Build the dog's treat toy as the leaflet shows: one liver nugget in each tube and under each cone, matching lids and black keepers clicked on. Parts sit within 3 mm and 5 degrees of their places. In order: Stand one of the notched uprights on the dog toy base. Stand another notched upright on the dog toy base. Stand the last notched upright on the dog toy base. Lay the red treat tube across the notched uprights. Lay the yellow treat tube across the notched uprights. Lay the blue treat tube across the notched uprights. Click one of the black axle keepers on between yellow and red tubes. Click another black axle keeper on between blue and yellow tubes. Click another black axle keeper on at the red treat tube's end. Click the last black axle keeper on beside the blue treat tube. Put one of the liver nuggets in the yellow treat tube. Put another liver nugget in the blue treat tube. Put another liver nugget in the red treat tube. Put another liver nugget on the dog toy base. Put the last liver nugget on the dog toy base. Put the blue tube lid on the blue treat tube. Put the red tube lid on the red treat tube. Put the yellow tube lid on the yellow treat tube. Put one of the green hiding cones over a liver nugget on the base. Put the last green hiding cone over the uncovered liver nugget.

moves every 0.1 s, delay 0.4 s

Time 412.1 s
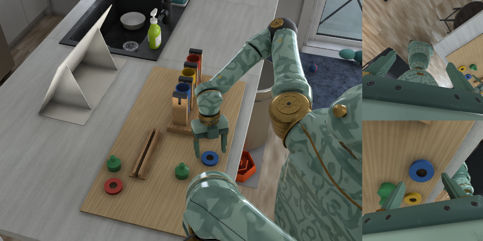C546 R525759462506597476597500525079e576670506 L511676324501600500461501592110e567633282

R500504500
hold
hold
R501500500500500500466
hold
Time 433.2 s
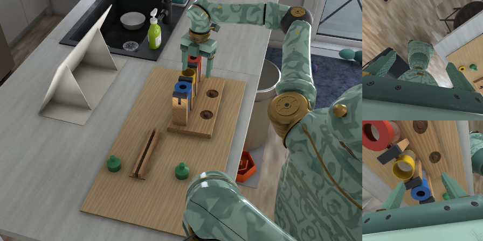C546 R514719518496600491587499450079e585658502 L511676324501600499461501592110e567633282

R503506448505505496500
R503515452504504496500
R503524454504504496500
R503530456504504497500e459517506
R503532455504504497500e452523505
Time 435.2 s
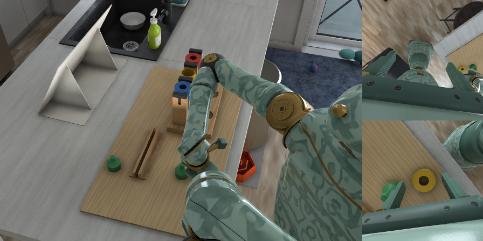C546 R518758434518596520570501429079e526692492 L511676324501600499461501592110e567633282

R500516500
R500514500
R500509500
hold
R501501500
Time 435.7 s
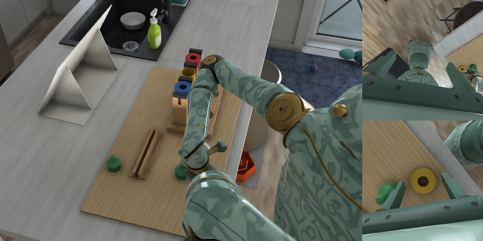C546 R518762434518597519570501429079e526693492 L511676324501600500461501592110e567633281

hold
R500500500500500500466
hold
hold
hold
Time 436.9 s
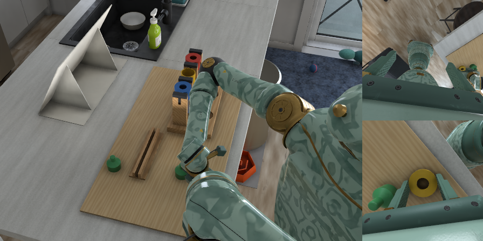C546 R518766434518597519570501429058e526695491 L511676324501600500461501592110e567633282

R496464542502493501500
R496463545503493501500
R496463545503493501500e545465513
R496464545503493500500e544471509
R496464545503493500500
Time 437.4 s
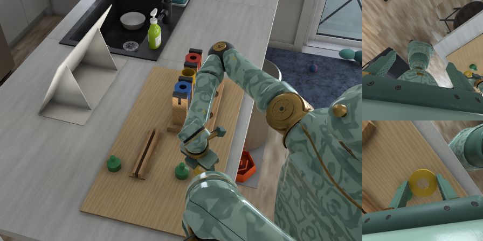C546 R517752444516596521574503433058e534683498 L510676324501600500461501592110e567633281

R496463545503493501500
R496465545503492501500
R496471545503492501500
R495479547503492501500e530484495
R494486551503492502500e527490495
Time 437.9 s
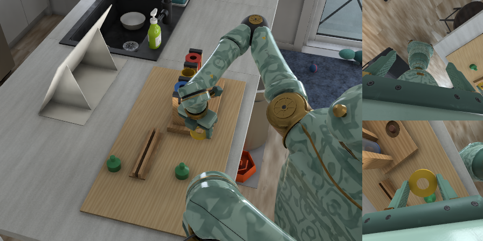C546 R515732468511596527582506443058e557664504 L511676324501600500461501592110e567633281

R494490556504491502500e524492495
R494491558504491502500e520494496
R494492557504490502500e515498497
R493492556503491502500e511500498
R493493554503491502500e507501499
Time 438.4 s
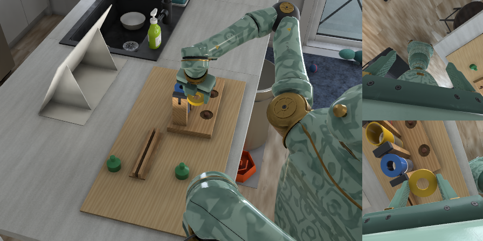C546 R513719492505594532589510456058e575654502 L511676324501600500461501592110e567633281

R495498541503493501500e503504501
R497505527503495501500
R498511515
R498513508
R499509503
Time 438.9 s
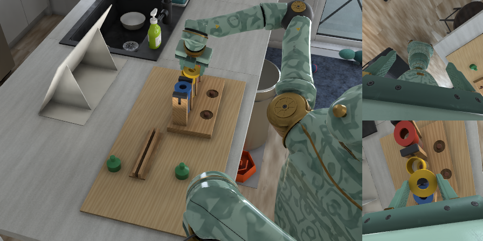C546 R510715522497593537595515472058e583652500 L511676324501600500461501592110e567633281

R500504500500499500500
hold
hold
R499506500
R498513499500499500500
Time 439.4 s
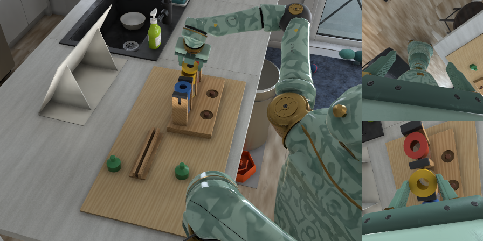C546 R509719530495592540596516476058e582655502 L511676324501600500461501592110e567633282

R499512499
R500507500
R499502500
R497500501
R497500502
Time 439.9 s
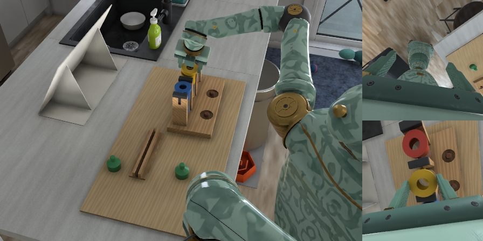C546 R508722530494592539596516478058e582656502 L511676324501600500461501592110e567633282

R499501503
R500501502497500497500
R500502501494500494500
R500503500491500492500
R499505500490500491500e482504503
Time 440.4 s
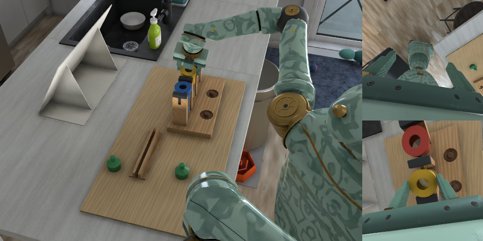C546 R507724530494592539596516478058e581657502 L511676324501600500461501592110e567633282

R500504499493500494500
R501503499
R502501499
R502500499500500500500
hold
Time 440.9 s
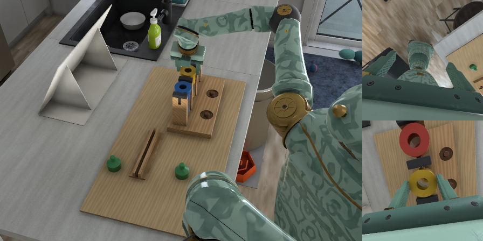C546 R507725531504596529597503477058e574657503 L511676324501600500461501592110e567633282

hold
R500501500
R500503500
R500506500
R500509500
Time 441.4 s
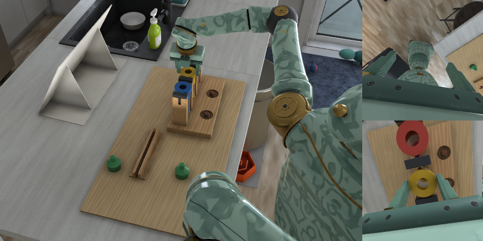C546 R508726531506596526597500477058e574658503 L511676324501600500461501592110e567633281

R500510500
R500508500
R500504500
R500499500
R500495500
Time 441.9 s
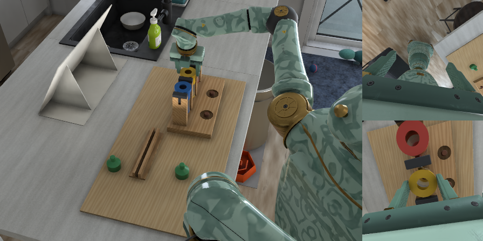C546 R508727531505596527597501477058e573658504 L511676324501600500461501592110e567633281

R500492500
hold
hold
hold
R500501500
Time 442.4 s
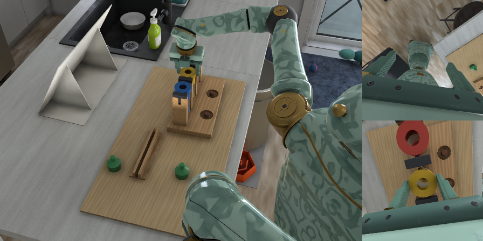C546 R507726531506596526597500477058e573658503 L510676324501600499461501592110e567633281

R501504499500500500512
R501503499
hold
hold
hold
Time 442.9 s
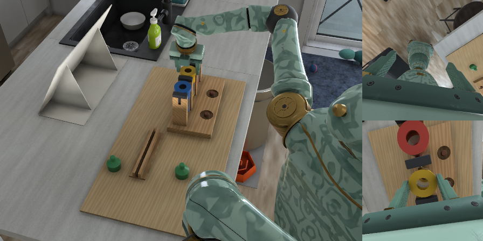C546 R507726531506596526597500477058e573657503 L510676324501600499461501592110e567633281

hold
R500491499
R500481498500501500500
R500478493499502500500
R500481485498504501468e503495498
R499488475498506501500e503499499
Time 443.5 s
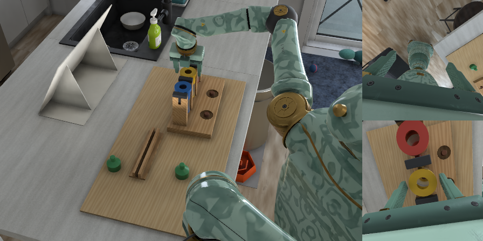C546 R507726531506596526597500477070e573657503 L511676324501600500461501592110e567633281

R498495465498509502500
R498501454497511502500
R497504447496513503500
R497505443495514503500e493510504
R496505443495514503500e490514505
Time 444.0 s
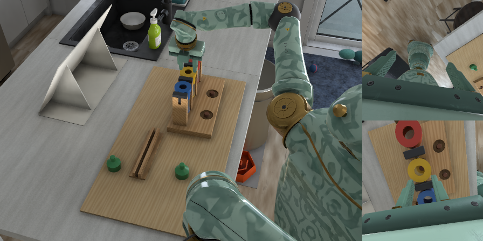C546 R507718523506597524596501470038e574654502 L511676324501600499461501592110e567633282

R496506443495514503500e486515505
R496507445495514503500e483516504
R497514449495513502500e481517504
R497522452496512502500e477519503
R497527453496512502500e475520502
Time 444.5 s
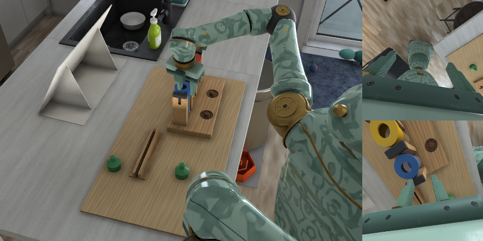C546 R505720495505599516586504449038e572658503 L511676324501600499461501592110e567633282

R496529453496511503500e473520500
R496530453496511503500e472520499
R497530454496512503500
R497527459496511503500
R498524466497509502500
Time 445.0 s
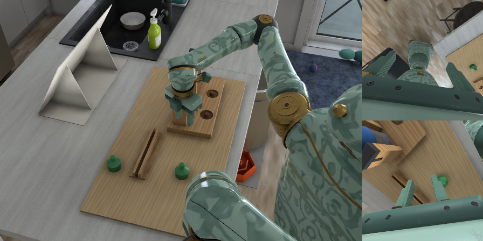C546 R503730469504600508572503430038e561667505 L511676324501600499461501592110e567633282

R498520477498505501500
R499516488498502501500
R500509496499501501500
hold
hold
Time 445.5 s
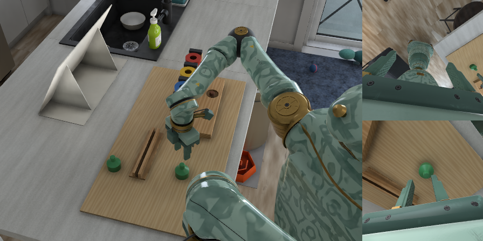C546 R501744448500600502558501418038e546676503 L511676324501600499461501592110e567633282

hold
R500505501
R500512502
R500517502500500499500
R500519500
R501516500
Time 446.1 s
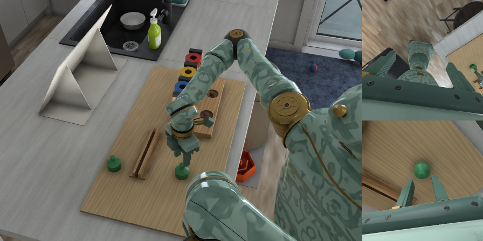C546 R500748447499600501557501418038e543677502 L511676324501600500461501592110e567633282

R501510500
R501505500
hold
hold
R500499500500500500462
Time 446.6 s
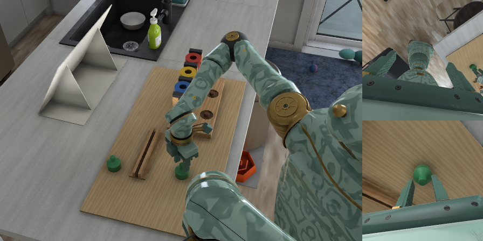C546 R500756447501600501557501418038e541679501 L510676324501600500461501592110e567633282

hold
hold
hold
hold
hold
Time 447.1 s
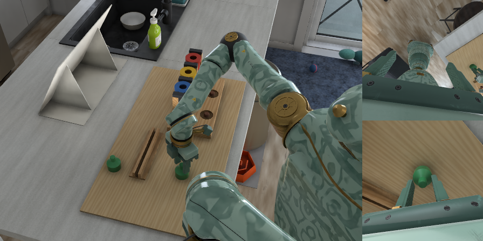C546 R500757447500600501557501418026e541679501 L511676324501600500461501592110e567633282

R501490501
R502480504500501501500
R505476512500503500500
R507478522500505500500
R512482535500507500500e539483509
R516485547500510500500e551481509
R518486553499511500500e554481505
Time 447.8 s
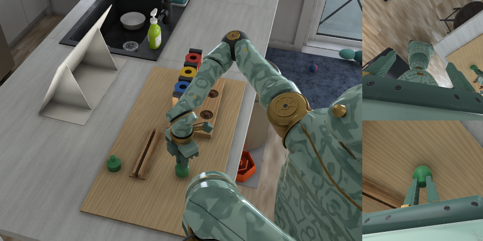C546 R501753448500600501556501417016e543678502 L510676324501600500461501592110e567633282

R518487554500511499500e552482502
R518490554500511499500
R518494554500511500500
R517497555501512500500
R518499555501512500500
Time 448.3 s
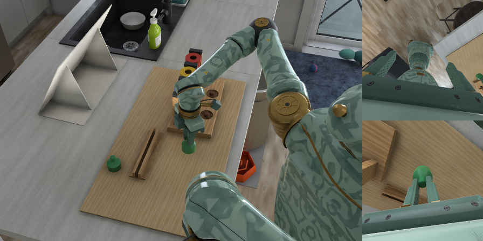C546 R507744467500600500544500410016e564668506 L511676324501600500461501592110e567633281

R518499555501512500500e523497495
R518499555500511500500e519501496
R518499556500511500500e513501497
R518500556501511500500e508501498
R517500555501511500500e503503500
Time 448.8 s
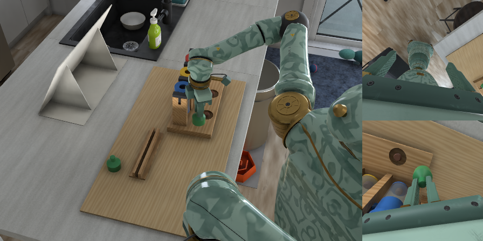C546 R516741493500600500526500404016e584662503 L511676324501600500461501592110e567633281

R517501553501511500500e500504501
R514504543501509500500e497505502
R509507530501507500500e495507503
R505511518
R502513509500502500500
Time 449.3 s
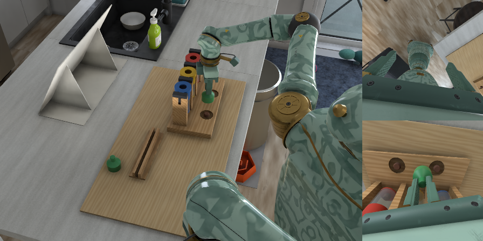C546 R526741524500600500504500400016e591663502 L511676324501600500461501592110e567633281

R501509503
hold
hold
R500499500
R500500500
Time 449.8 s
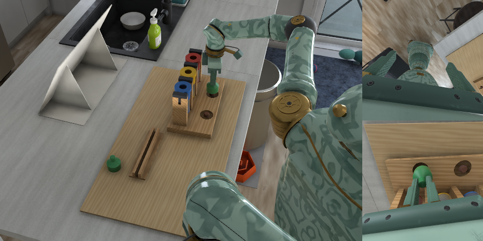C546 R531745539500600500494500400016e589666503 L511676324501600500461501592110e567633281

R500505501501499499500
R500511502
R500511501
R501509500
R501506500
R501506500
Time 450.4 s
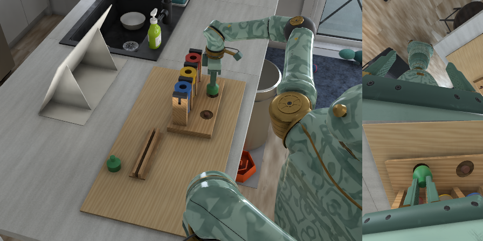C546 R532747539500600500493500400016e589667504 L511676324501600500461501592110e567633282

hold
R500501500
hold
hold
R500500500500500500513
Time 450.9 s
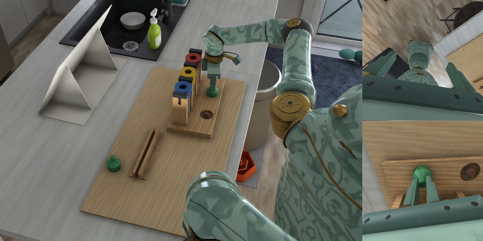C546 R532752540501600501494501400016e587669504 L511676324501600500461501592110e567633282

hold
hold
hold
hold
hold
R500489500
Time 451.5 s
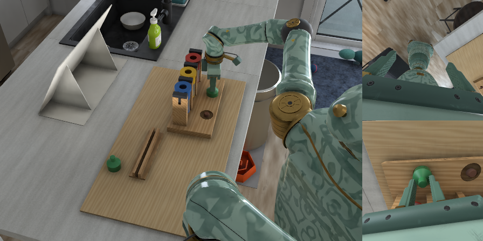C546 R532752540501600501494501400029e587669504 L511676324501600500461501592110e567633282

R500477499
R498462497e506483495
R495451494e505479494
R493447492e502476493
R492450490e499476493
R487461486
R481473481500500500509
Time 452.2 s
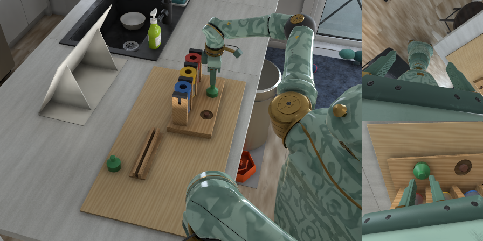C546 R531741539501600501494501400029e589665503 L511676324501600499461501592110e567633282

R472487472
R465496465499501500500
R461500461e476504506
R459500460e472506506
R459500460e469506505
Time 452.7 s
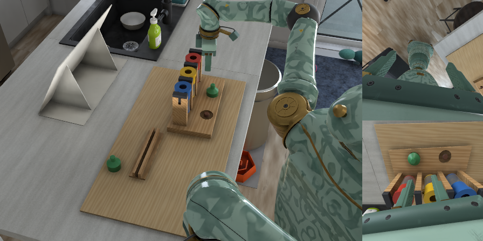C546 R523720532501600502494502400038e588654500 L511676324501600499461501592110e567633282

R460500460e466508504
R460500460e464510503
R460501460500501501500e462512502
R461505461e461515500
R463510463e460521499
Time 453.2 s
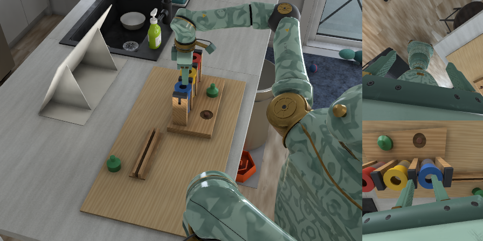C546 R502720512501600501493501400038e575655502 L511676324501600499461501592110e567633282

R463516464e458524496
R462519464e458530494
R462521463500501500500
R462520462
R462522463
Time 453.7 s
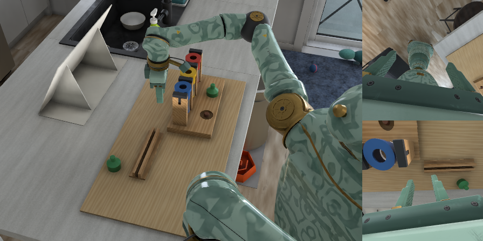C546 R482723492501600501492501400038e555663503 L511676324501600499461501592110e567633282

R462521463500500501500
R462521462
R462520463
R467519468500500501500
R474516475
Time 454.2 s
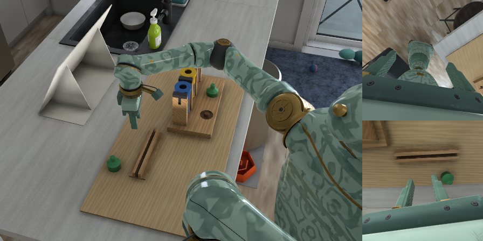C546 R462734473501600500491500400038e531683497 L511676324501600499461501592110e567633281

R484515486501500502500e487505485
R492514494
R498509499
R500503500
hold
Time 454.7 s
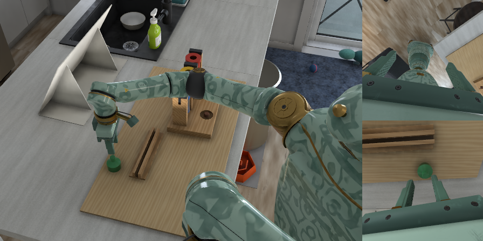C546 R445744456501600500491500400038e513697480 L510676324501600499461501592110e567633281

hold
R501505501
R502511502500501499500
R501517501
R501519500
R501516500
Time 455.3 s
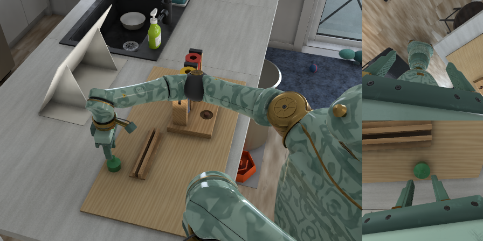C546 R444748455499600501491501400038e512698478 L511676324501600500461501592110e567633281

R501510501
hold
R500501500
hold
R500499500500500500462
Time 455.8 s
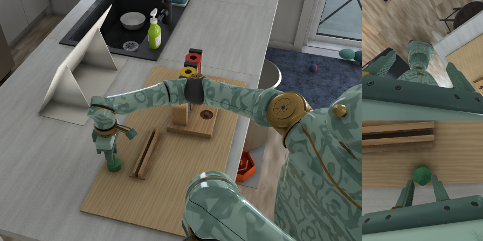C546 R444756456501600501490501401038e513701478 L510676324501600500461501592110e567633282

hold
hold
R501500500
hold
hold
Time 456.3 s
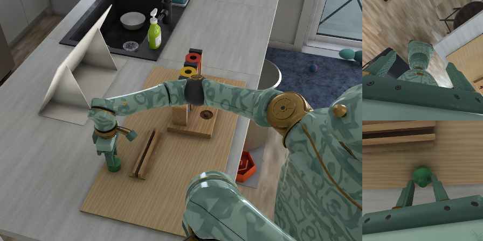C546 R444757456500600501490501401023e513702477 L510676324501600500461501592110e567633282

R502491501
R504481502
R511474508
R520472513500499500500
R530470520
R536468524
R538467526
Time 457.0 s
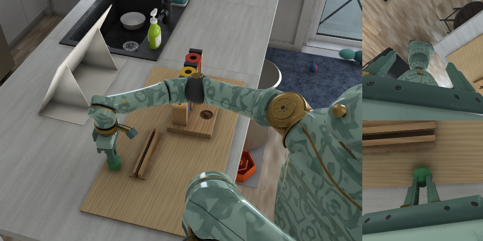C546 R445753456500600501490501401016e513700479 L510676324501600500461501592110e567633282

R539467526
R539468526
R538467526499499499500
R538467526
R538467525
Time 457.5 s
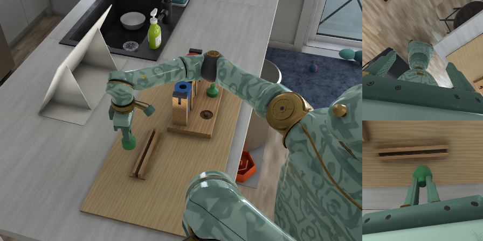C546 R459738466499600501491501400016e526688493 L511676324501600500461501592110e567633282

R538467525
R538468526e543473504
R537475526e542479502
R537483525500499499500e542485501
R540491527
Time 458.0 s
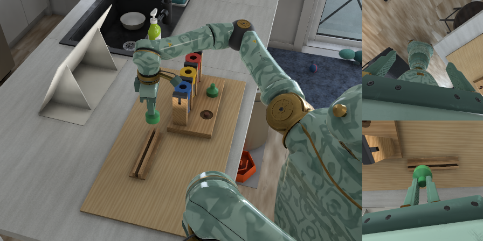C546 R479721479500600500491500400016e547667502 L511676324501600500461501592110e567633282

R544496530
R546499532
R545500531500499500500
R541506528e540500492
R535514524
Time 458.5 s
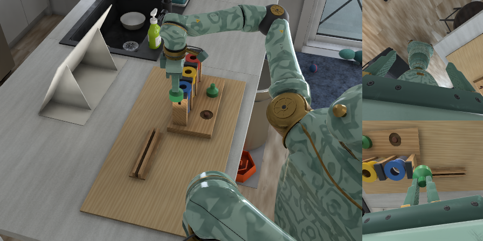C546 R498710492500600500492500400016e569657503 L511676324501600500461501592110e567633282

R524524517
R514532511
R506543505
R503550502e499523507
R501549501e497525508
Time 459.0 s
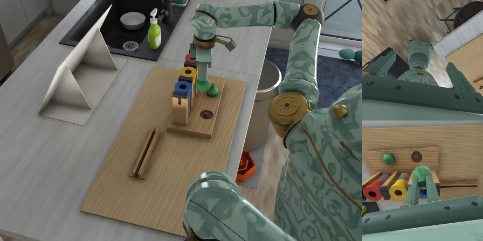C546 R520713507500600500493500400016e592655499 L511676324501600500461501592110e567633281

R500543501
R501533501
R501522500
R500510500
R500503500
